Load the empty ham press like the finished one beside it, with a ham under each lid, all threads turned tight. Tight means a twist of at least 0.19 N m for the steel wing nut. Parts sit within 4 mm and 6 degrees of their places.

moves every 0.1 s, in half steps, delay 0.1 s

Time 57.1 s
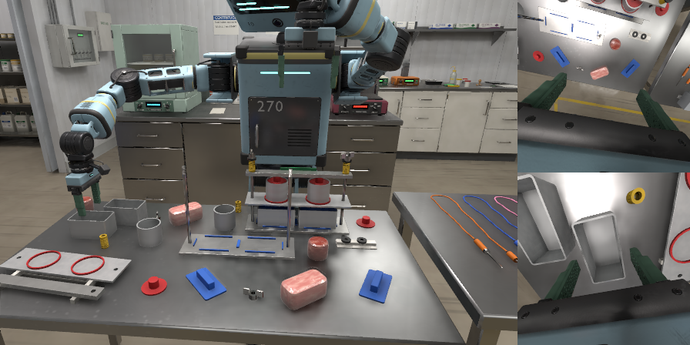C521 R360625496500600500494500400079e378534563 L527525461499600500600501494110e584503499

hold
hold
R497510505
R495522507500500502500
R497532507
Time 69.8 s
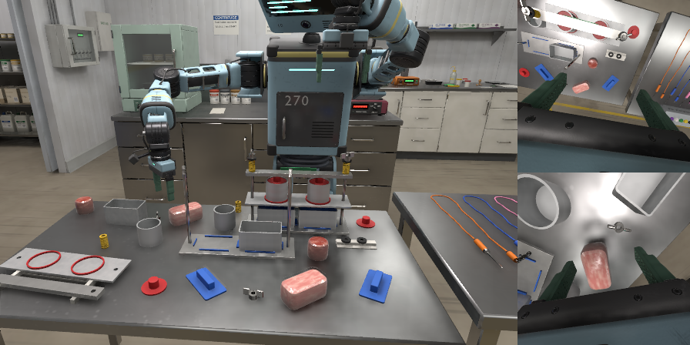C521 R413621517500600500440500580092e407534587 L554525492499600500600501494110e611503530

R408500508500558500500
R408502508500558500500
R412506509500554502500e504502491
R424512506500548502500
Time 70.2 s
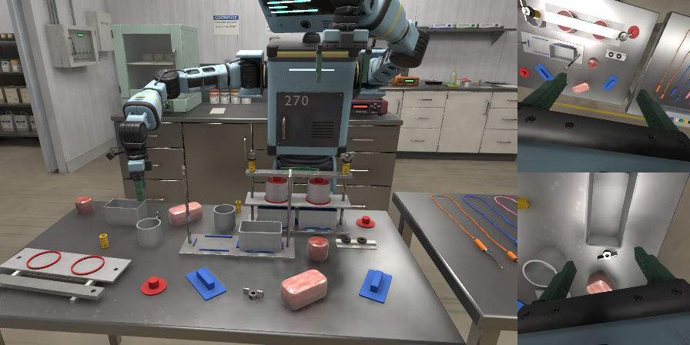C521 R392621519501600500480500598092e407535589 L554525492499600500600501494110e611503530

R433516504498542502500
R450520505500532500500
R466514503500522500500
R484508501
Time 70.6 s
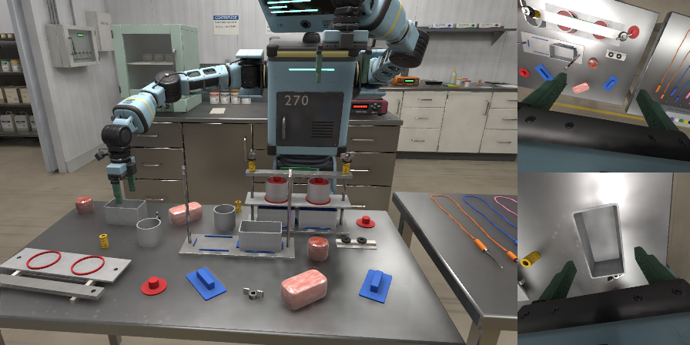C521 R379625521501600500510500599092e409539584 L554525492499600500600501494110e611503531

hold
hold
R498510500
R498520500
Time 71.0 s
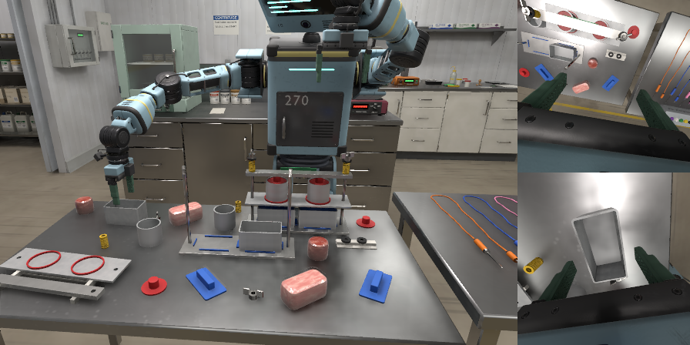C521 R378626521500600500511500599092e409539584 L554525492499600500600501494110e611503531

R500532500
R500538498
R500536500
R500530500
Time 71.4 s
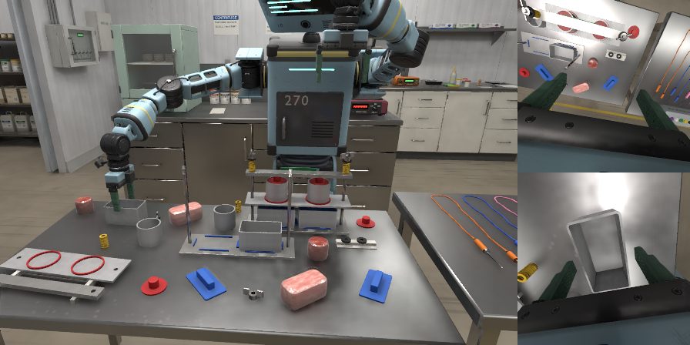C521 R378633521500600500511500599092e411543581 L554525492499600500600501494110e611503531

R500524500
R500518500
hold
hold
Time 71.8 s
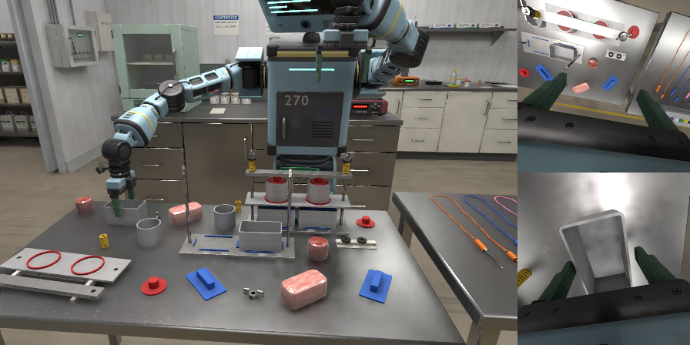C521 R378637521500600500511500599092e413546579 L554525492499600500600501494110e611503531

R500498500498500500465
hold
R498500500
hold
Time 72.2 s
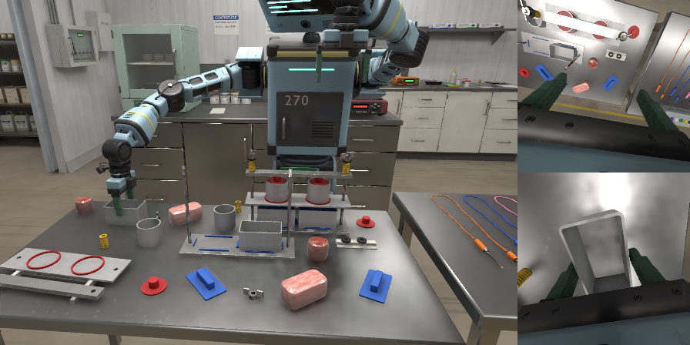C521 R378637521500600499511501599070e412546580 L554525492499600500600501494110e611503531

hold
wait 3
R502474500
R506448499
R518432498e477452527
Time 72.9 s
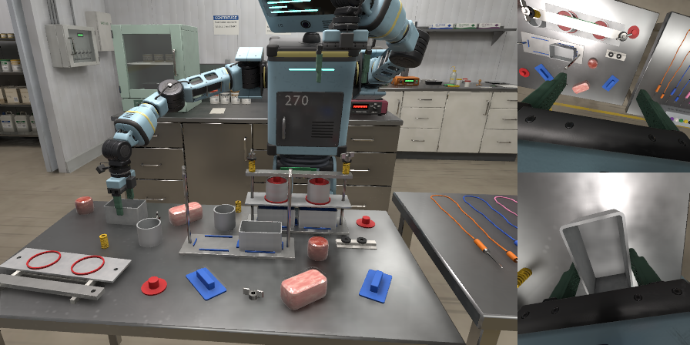C521 R378635521500600499511501599070e412545581 L554525491499600500600501494110e611503530

R534430497
R557436490500498500500
R578446483
R596458481
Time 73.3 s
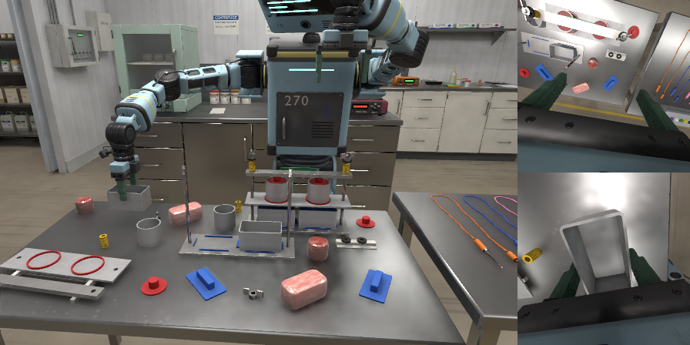C521 R385621519500600499510501599070e407535587 L554525492499600500600501494110e611503530

R606464479502498500500
R612468478e505482485
R614474477500496498500e509482477
R616478477e514488468
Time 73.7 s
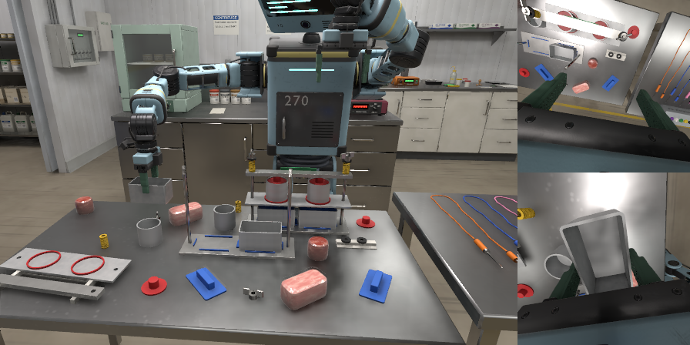C521 R408613515499600500509501600070e407531587 L554525492499600500600501494110e611503530

R615478475500498500500
R613484473502498500500
R613482465
R608484462500498500500e539492436
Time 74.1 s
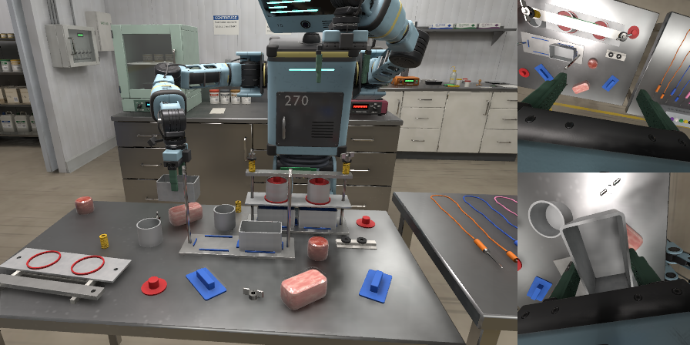C521 R433609509500600500507501600070e411530579 L554525492499600500600501494110e611503530

R605486455e548490430
R594488443500498498500e556496426
R579490431e564500429
R559490426e566504434
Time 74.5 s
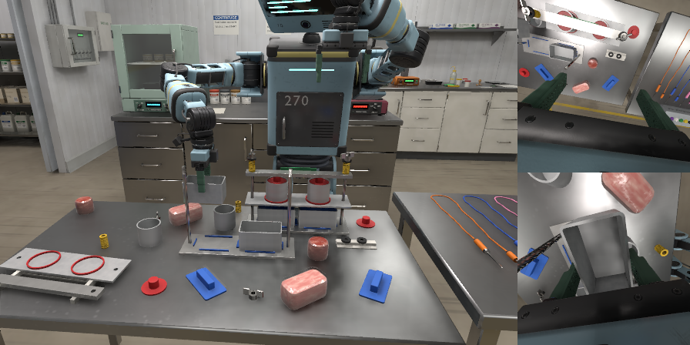C521 R455606499500600500506500600070e421528564 L554525492499600500600501494110e611503530

R539488424e563504443
R515498435
R501500447
R494508464
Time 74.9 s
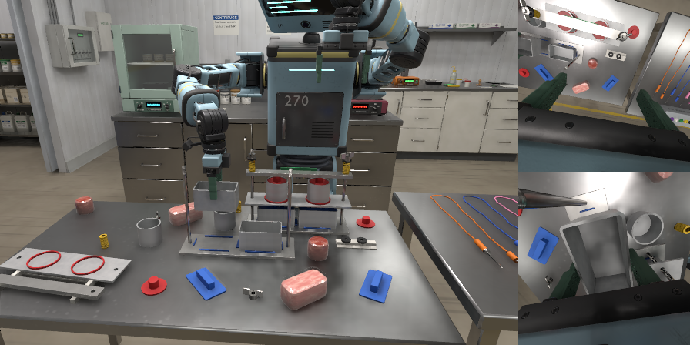C521 R465605483501600500506500600070e435530551 L554525491499600500600501494110e611503530

R494520483
R497550495
R500580498
R500588500
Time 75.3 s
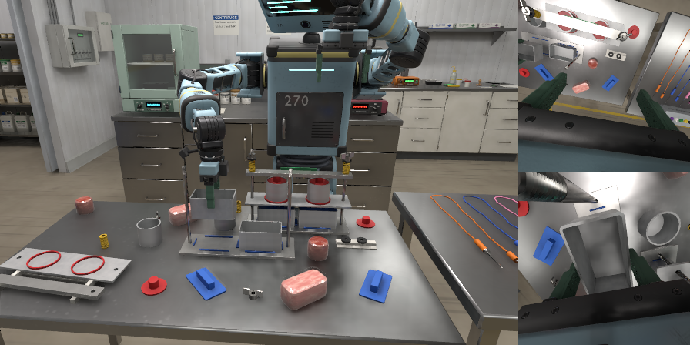C521 R463610478501600500506500600070e440534548 L554525492499600500600501494110e611503530

R498576500e523538493
R500556500e519526494
R500538500
R500522502
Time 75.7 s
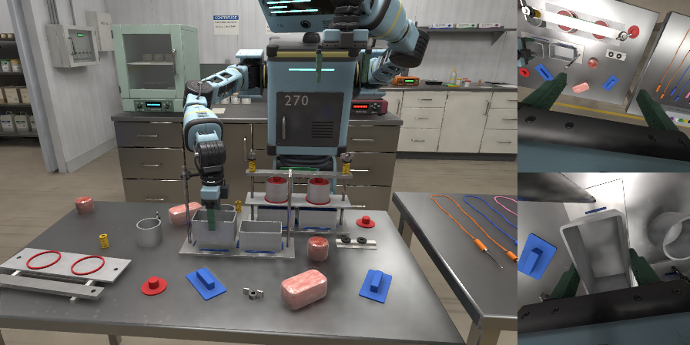C521 R463628478501600500506500600070e445545546 L554525492499600500600501494110e611503530

hold
hold
R500498502
hold
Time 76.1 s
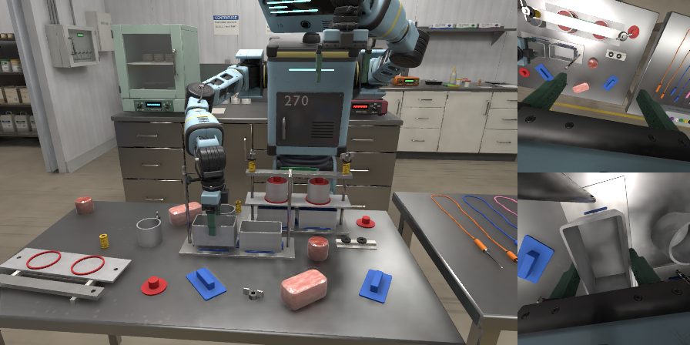C521 R463630478501600500506500600070e445545546 L554525492499600500600501494110e611503530

hold
R500502500
R500508502500500502500
R500514502
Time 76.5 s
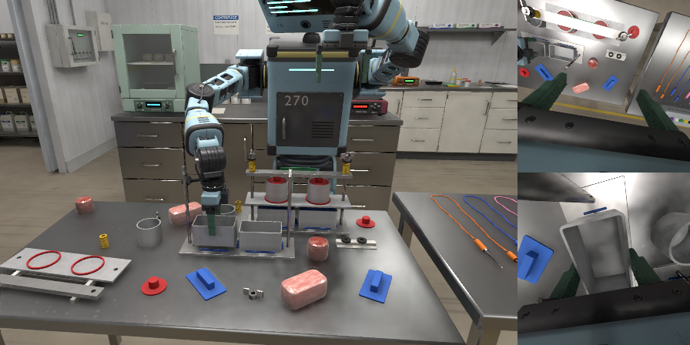C521 R463631478500600500506500600070e445545546 L554525492499600500600501494110e611503530

R500514500
R502512500
R502508500
hold
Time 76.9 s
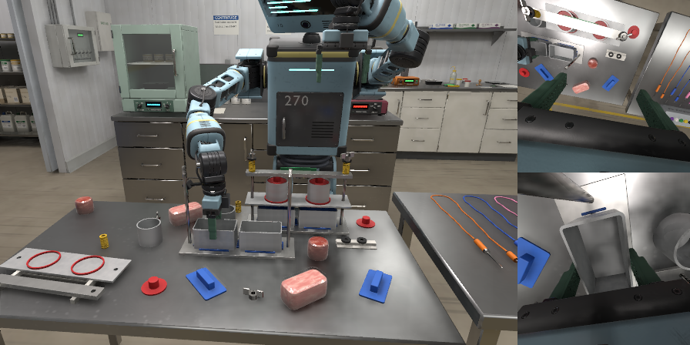C521 R464634478500600500506500600070e447547546 L554525492499600500600501494110e611503530

hold
hold
R498502500500500500512
hold
hold
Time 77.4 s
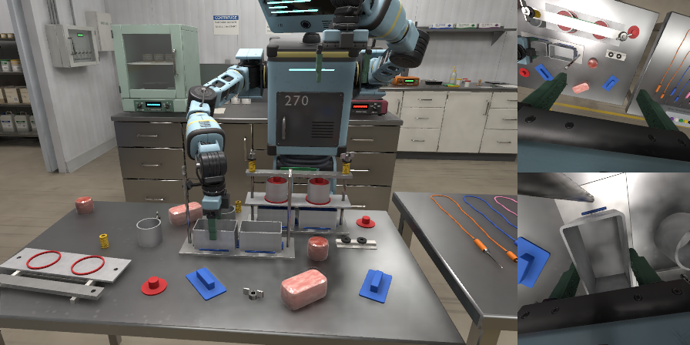C521 R463634478500600499506501600082e446547546 L554525492499600500600501494110e611503530

hold
R502482500 L500500500
R502454500
R500442502
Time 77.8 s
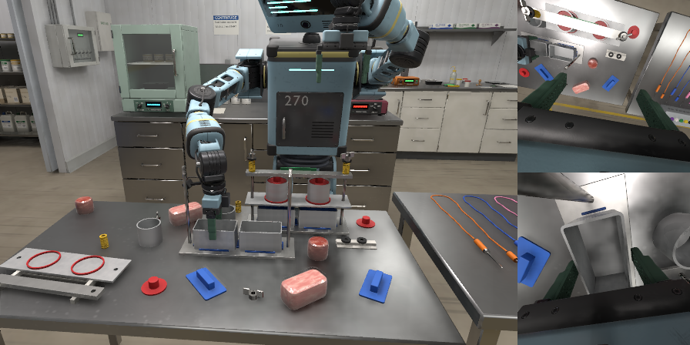C521 R464632478500600500506500600082e446547546 L554525492499600500600501494110e611503530

R502458508500498500500
R500474520500494500496
R498482537500486500500e463474518
R486482556500480500500
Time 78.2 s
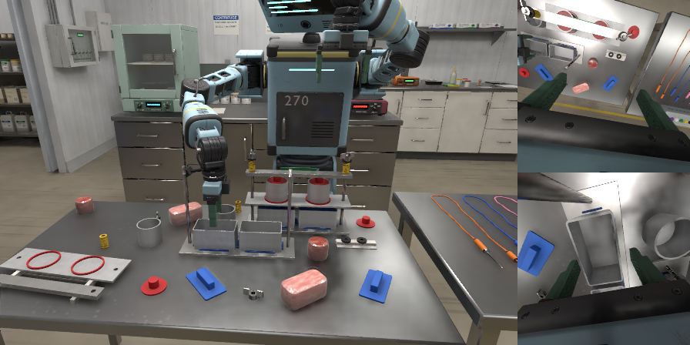C521 R464623481500600499502501600078e441541548 L554525491499600500600501494110e611503530

R467482575502472500500
R449488585502466500500
R434494584500464500500
R426504582502462500500
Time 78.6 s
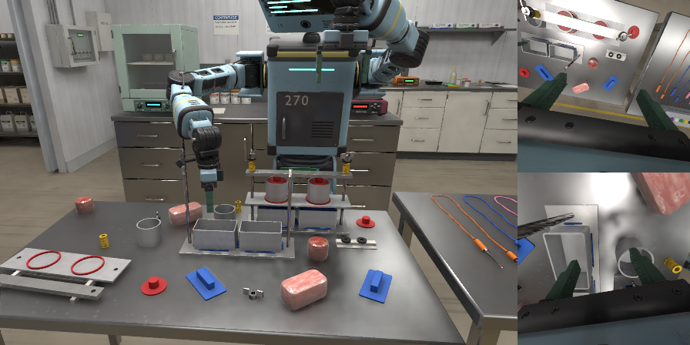C521 R456620497500600499480501598078e426535559 L554525492499600500600501494110e611503530

R421516577502462500500e442494574
R423526570502464500500e453498568
R432530562500466500500e462504561
R444528551500472500500e474506549
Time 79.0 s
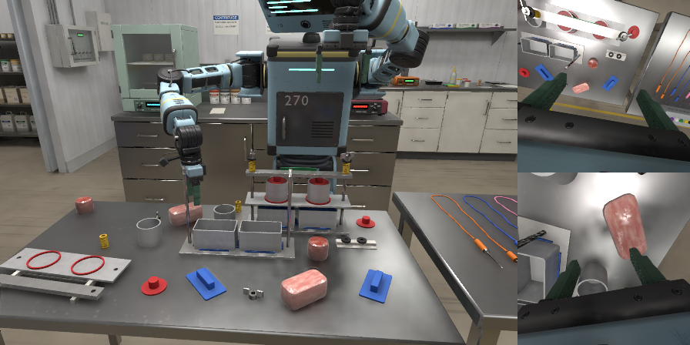C521 R439624514500600499454500589078e413534575 L554525492499600500600501494110e611503530

R459522536500480500500
R474514520502488500500
R490508508
R498500500
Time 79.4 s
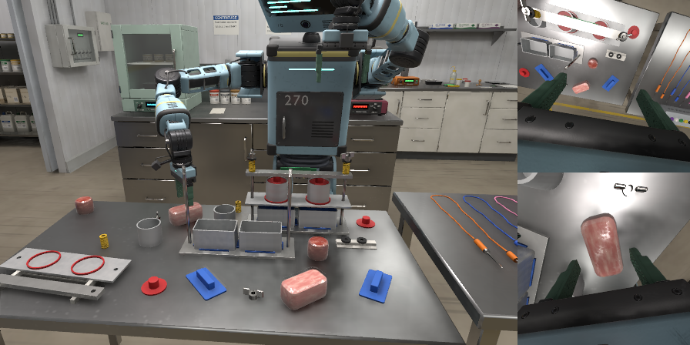C521 R431628521500600500442500581078e409535584 L554525492499600500600501494110e611503531

hold
hold
R500510500
R500522498
R498534500
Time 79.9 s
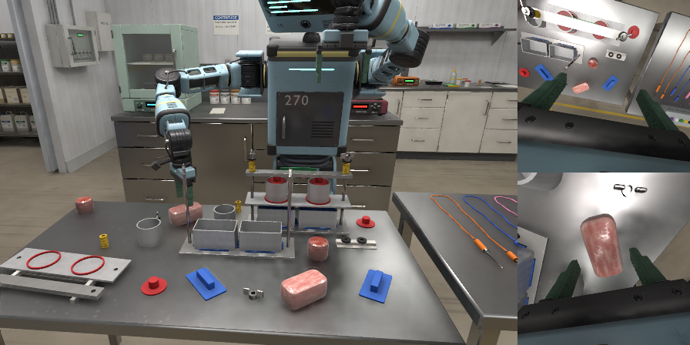C521 R431629521500600500442500582078e409536584 L554525492499600500600501494110e611503531

R500538500
R500534500
R500524498498500500500
R500512500
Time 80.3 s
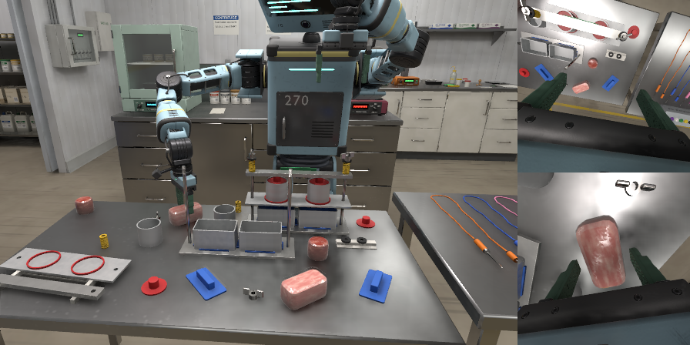C521 R431636520500600500442500582078e410539581 L554525492499600500600501494110e611503531

hold
hold
R500500500500500500497
hold
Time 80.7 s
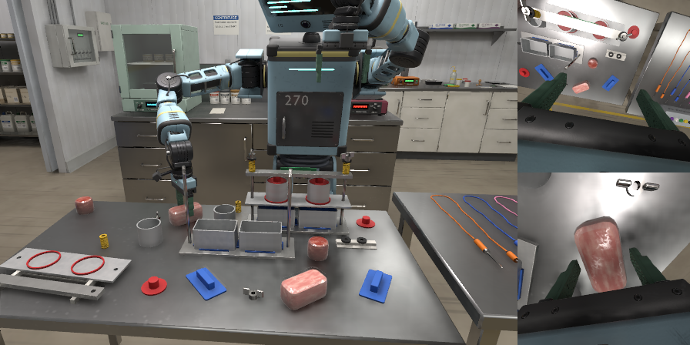C521 R431638520500600499442500582078e411539581 L554525492499600500600501494110e611503531

R500500500500500500497
R500498500500500500497
hold
R500500500500500500497
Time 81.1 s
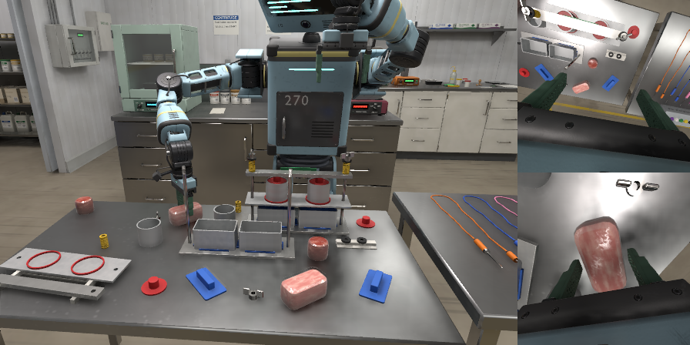C521 R431638520500600499442500582072e411539581 L554525492499600500600501494110e611503531

hold
R500500500500500500497
hold
R500500500500500500497
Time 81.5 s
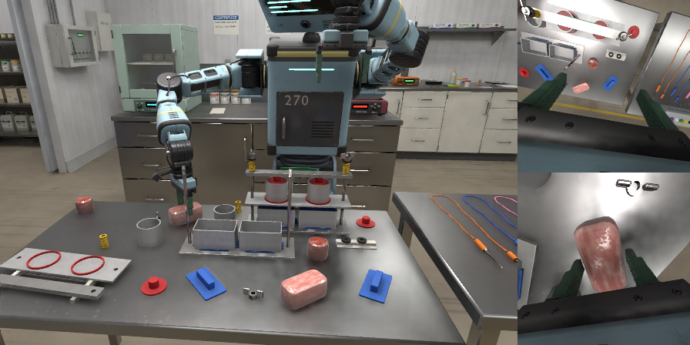C521 R431638521500600499442500582066e411539581 L554525492499600500600501494110e611503531

hold
R500500500500500500497
hold
R500500500500500500497
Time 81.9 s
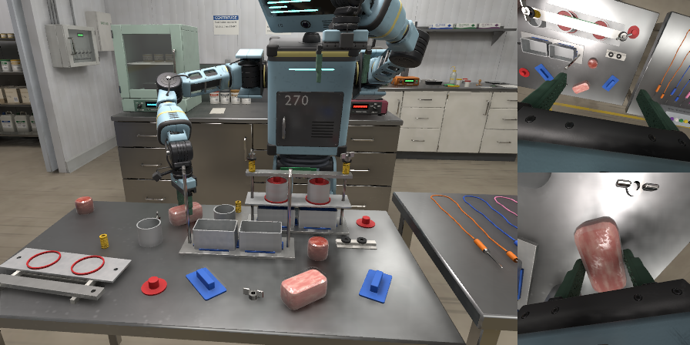C521 R431638521500600499442500582060e411539581 L554525492499600500600501494110e611503531

hold
R500500500500500500497
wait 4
R500480500
R502460502
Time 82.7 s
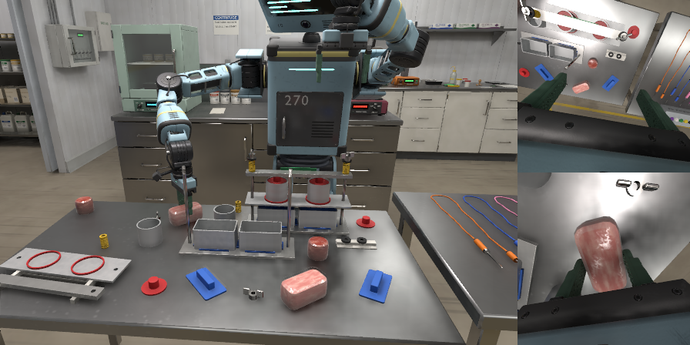C521 R431638521500600500442500582058e411539581 L554525492499600500600501494110e611503531

R502436500
R500424500e488468519
R500424498
R500436500
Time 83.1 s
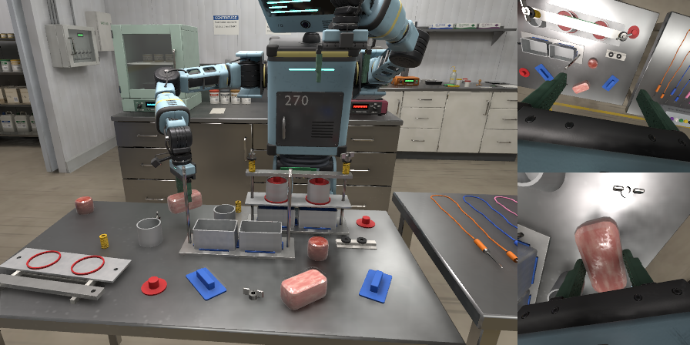C521 R431624521500600499442501582058e408535585 L554525492499600500600501494110e611503531

R500450500
R500460500
R500478500
hold
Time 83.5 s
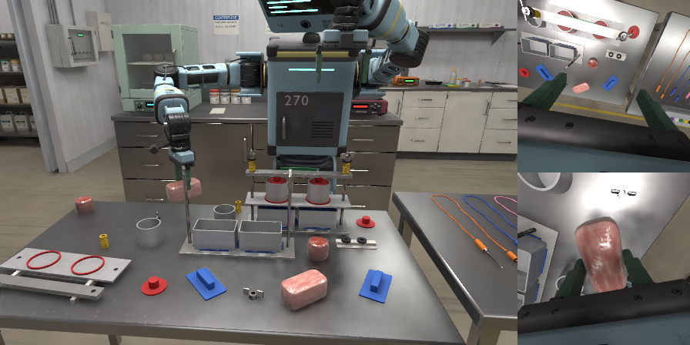C521 R431614521500600499442500582058e407531588 L554525492499600500600501494110e611503530

hold
hold
hold
B503497500
B509492500
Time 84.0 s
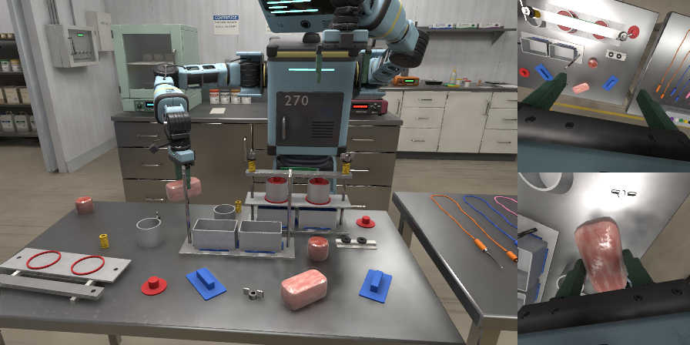C521 R431614521500600499442500582058e407531588 L554525492499600500600501494110e611503530

B516486500
B523481500
B528477500
B533473500
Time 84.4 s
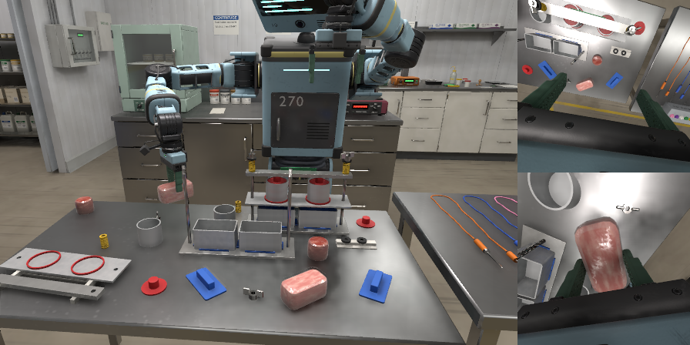C521 R424614513500600499442501582058e401531583 L547525484499600500600501494110e606503525

B536469501
B539466501
B541465500
B542464500
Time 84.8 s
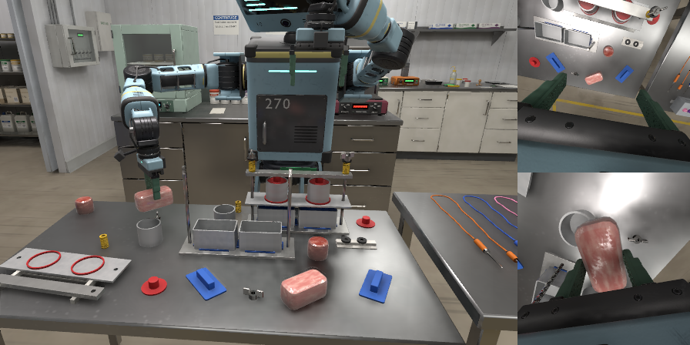C521 R409614498500600499442501582058e387531568 L532525469499600500600501494110e592503510

R500498500 B542464500
B541465500
B539468500
B535471501
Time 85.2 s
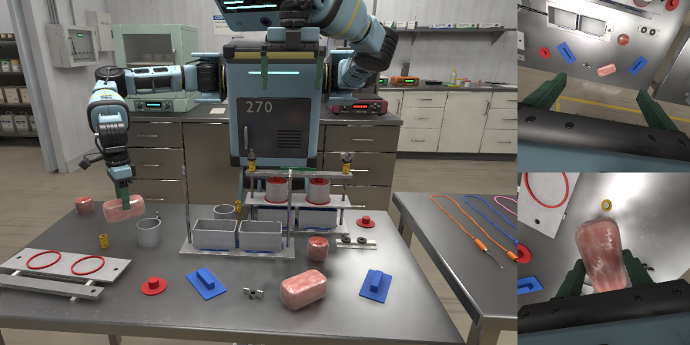C521 R390614479500600499442501582058e366531547 L513525450499600500600501494110e571503489

B531474501
B526477500
B520482500
B514488500
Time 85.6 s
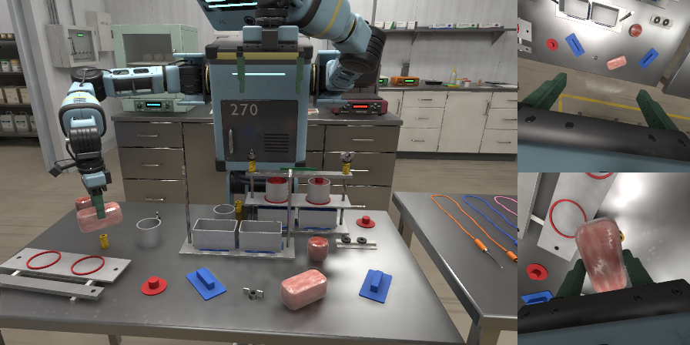C521 R380614468500600500442500581058e357531537 L503525439499600500600501494110e562503480

B508494500
hold
hold
hold
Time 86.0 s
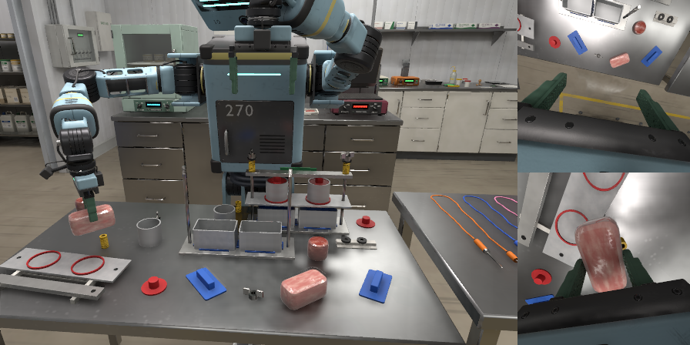C521 R378614465500600500442500581058e353531533 L501525437499600500600501494110e558503476

hold
hold
hold
hold
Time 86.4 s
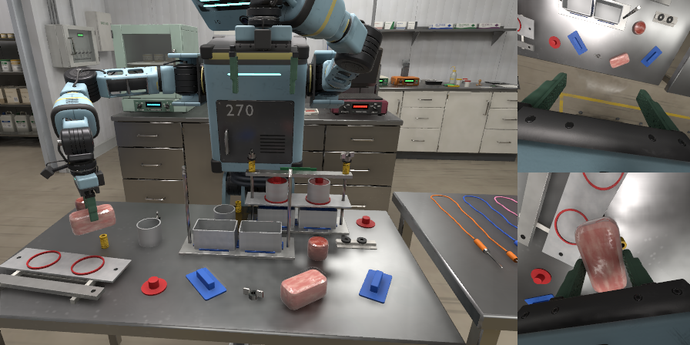C521 R378614466500600500442500581058e353531533 L501525437499600500600501494110e558503476

hold
hold
hold
R502486500
R504474499500498500500
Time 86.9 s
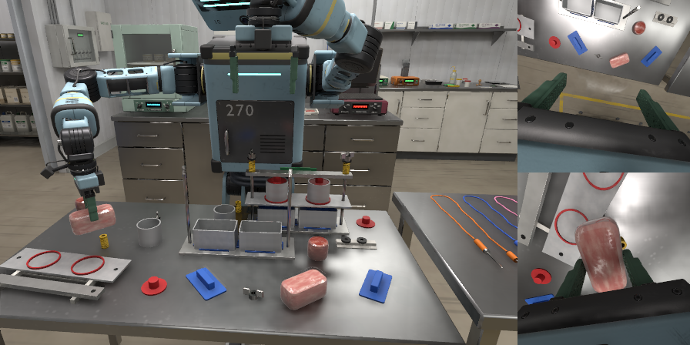C521 R378614466500600499442500581058e353531533 L501525437499600500600501494110e558503476

R510474498500494500500
R518482498500490500500
R545484490500476500500
R572486484500462500500
